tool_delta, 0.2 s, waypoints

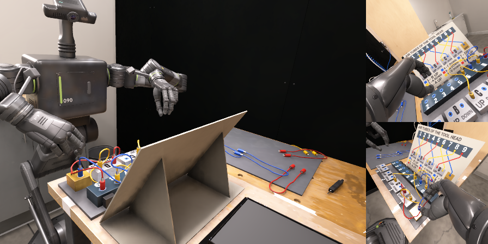R -284 281 551, 9 86 51, 98 2 -21, 28, tips 15 25 124, 23 68 125, 6 68 125, -10 40 66, -21 39 60. L -52 228 790, 14 90 -41, -56 41 72, 26, tips 15 -26 124, 23 -67 125, 6 -68 125, -10 -40 66, -21 -39 60. Base. Camera 1292, 3 32 95, 100 -8 0

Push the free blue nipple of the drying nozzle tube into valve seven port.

R499492473497494506499t500500500i500500500m500500500r500500500l500500500 L451518476491496490499t500500500i500500500m500500500r500500499l500500500 B500500500
